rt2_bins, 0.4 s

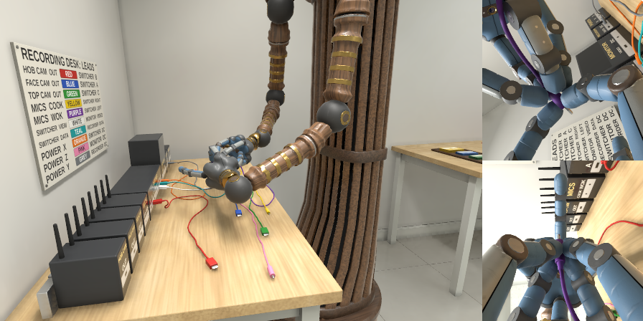R 482 20 166, 86 49 -15, -44 57 -69, 6, tips 0 -14 178, 12 0 182, 1 12 178, -17 0 179. L 508 23 166, 1 -100 6, -14 -6 -99, 5, tips 0 11 162, 116 0 177, 0 -13 163, -116 0 177. Base. Camera 764 1042 436, -33 -91 -25, -94 35 -3

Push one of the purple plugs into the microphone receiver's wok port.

0 128 128 128 128 128 128 255 128 128 128 128 128 128 128 128 128 128 128 128 128 128 128 128 128 128 250 128 131 130 128 128 128 128 119 135 128 128 128 128 128 128
